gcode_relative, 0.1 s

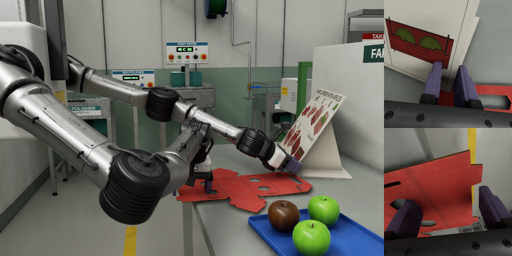R 455 -75 869, -5 27 -96, -100 2 6, 84. L 809 23 890, 87 8 -48, -1 -98 -18, 21. Base. Camera 336 -967 1209, 14 97 -18, 99 -14 -2

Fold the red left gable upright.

T1 G91 G1 X0.0 Y0.0 Z0.0 A0.0 B0.0 C0.0 S80.4
T2 G91 G1 X0.0 Y0.0 Z0.0 A0.0 B0.0 C0.0 S21.0
